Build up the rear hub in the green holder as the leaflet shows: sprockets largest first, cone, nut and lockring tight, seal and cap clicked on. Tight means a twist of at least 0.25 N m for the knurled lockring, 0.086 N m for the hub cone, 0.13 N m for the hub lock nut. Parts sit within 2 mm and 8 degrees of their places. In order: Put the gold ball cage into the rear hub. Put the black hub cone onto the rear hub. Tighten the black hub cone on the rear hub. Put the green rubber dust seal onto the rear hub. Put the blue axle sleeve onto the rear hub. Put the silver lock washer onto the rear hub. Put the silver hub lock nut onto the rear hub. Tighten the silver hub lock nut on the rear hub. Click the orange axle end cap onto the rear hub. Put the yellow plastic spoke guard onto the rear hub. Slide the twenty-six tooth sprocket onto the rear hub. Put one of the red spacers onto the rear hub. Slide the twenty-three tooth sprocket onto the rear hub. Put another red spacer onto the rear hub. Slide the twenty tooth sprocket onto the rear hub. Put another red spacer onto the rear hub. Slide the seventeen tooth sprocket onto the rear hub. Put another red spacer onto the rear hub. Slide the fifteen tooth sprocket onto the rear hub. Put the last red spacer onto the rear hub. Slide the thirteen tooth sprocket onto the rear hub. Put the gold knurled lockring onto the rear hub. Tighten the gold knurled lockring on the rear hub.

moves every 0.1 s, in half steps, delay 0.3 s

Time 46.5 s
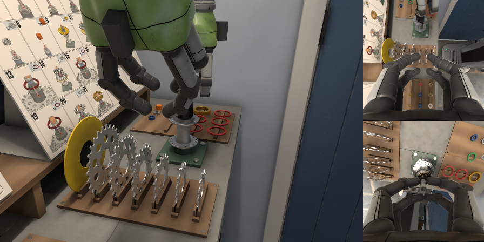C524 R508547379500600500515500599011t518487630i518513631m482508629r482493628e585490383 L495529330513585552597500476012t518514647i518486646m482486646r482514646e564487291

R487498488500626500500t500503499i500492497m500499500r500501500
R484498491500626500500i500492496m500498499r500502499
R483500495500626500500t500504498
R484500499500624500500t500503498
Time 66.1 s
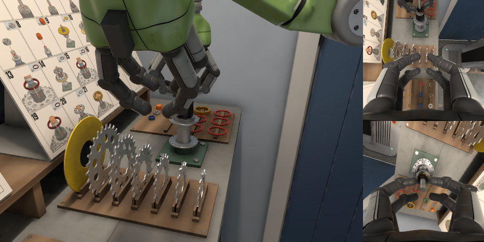C524 R501548384501600500409501459015t519484631i518516631m482516631r482483631e575509384 L495529330513585552597500476012t518514647i518486646m482486646r482514646e564486291

Ri500500499m500495500r500505500e504478499
R502500500500500500500i500500499m500495500r500505500
Rm500495500r500505500
R502498502m500495500r500505500
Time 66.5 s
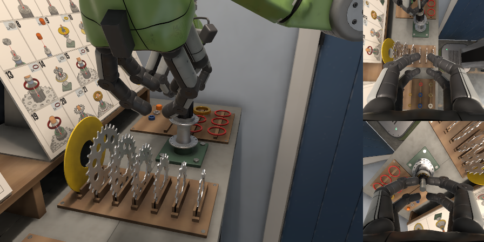C524 R500547383500600500420500440014t519484631i518513632m482511631r482488631e574508384 L495529330513585552597500476012t518514647i518486646m482486646r482514646e564486291

Rt500502499i500499499m500499499r500501499
Rt500507497i500491496m500493495r500507495
Rt500512494i500484491m500486490r500514490
Rt500514492i500480487m500482487r500518487
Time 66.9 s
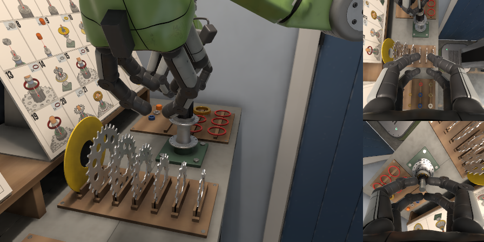C524 R500548384500600500420501440015t519483631i518514631m482507631r482493631e574508384 L495529330513585552597500476012t518514647i518486646m482486646r482514646e564486291

R504498501500506500500
R509498504500542500500t500513492i500480487m500483488r500518488
R513498505500576500500
R511498506500562500500i500479487
